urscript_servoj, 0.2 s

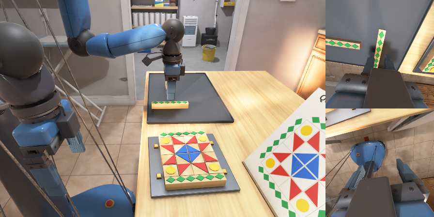R joints 10 -49 144 1 -89 -10, 171 -228 108, 10 0 -99, 0 -100 0, 94. L joints -10 -6 111 0 -106 12, 392 160 68, 0 0 -100, 4 -100 0, 30. Torso joints 802. Base. Camera 348 -501 406, 2 85 -52, 100 -2 1
servoj([0.1811, -0.8582, 2.5128, 0.0200, -1.5545, -0.1813]) # right
rq_move(0) # right
servoj([-0.1738, -0.0982, 1.9400, 0.0027, -1.8415, 0.2105]) # left
rq_move(174) # left
set_torso([0.802])
set_base([0.000, 0.000, 0.0000])

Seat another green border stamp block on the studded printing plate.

servoj([0.1822, -0.8582, 2.5127, 0.0199, -1.5545, -0.1824]) # right
servoj([-0.1632, -0.1037, 1.9312, -0.0027, -1.8277, 0.1986]) # left
set_base([0.000, 0.000, -0.0002])
